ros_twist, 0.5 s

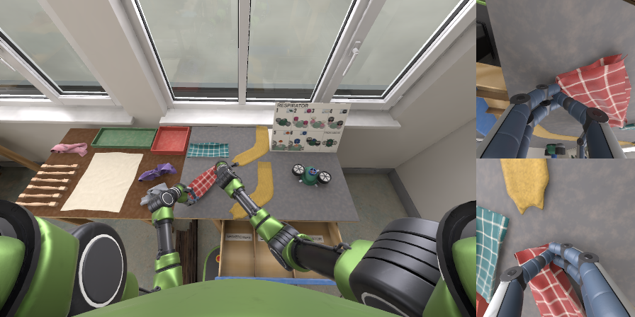R 554 75 793, 32 -3 -95, -86 -44 -27, 0, tips 0 -9 145, 12 -1 146, -12 2 147. L 401 225 793, 8 -40 -91, 99 16 1, 0, tips 0 5 144, 12 -2 147, -12 4 145. Base. Head 0 57. Camera 102 1 1651, 54 0 -84, 0 -100 0

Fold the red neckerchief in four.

right_twist: {linear: {x: -0.003, y: -0.002, z: -0.003}, angular: {x: 0.00, y: 0.00, z: 0.00}}
right_gripper: {position: 0.000}
right_thumb: {thumb_x: 0.000, thumb_y: -0.004, thumb_z: 0.003}
right_index: {index_x: 0.000, index_y: 0.004, index_z: 0.001}
right_middle: {middle_x: 0.000, middle_y: 0.005, middle_z: 0.003}
left_twist: {linear: {x: -0.003, y: -0.004, z: -0.003}, angular: {x: 0.00, y: 0.00, z: 0.00}}
left_gripper: {position: 0.000}
left_thumb: {thumb_x: 0.000, thumb_y: 0.006, thumb_z: 0.005}
left_index: {index_x: 0.000, index_y: -0.005, index_z: 0.003}
left_middle: {middle_x: 0.000, middle_y: -0.006, middle_z: 0.004}
cmd_vel: {linear: {x: 0.000, y: 0.000}, angular: {z: 0.000}}
head: {pan: 0.00, tilt: 0.00}
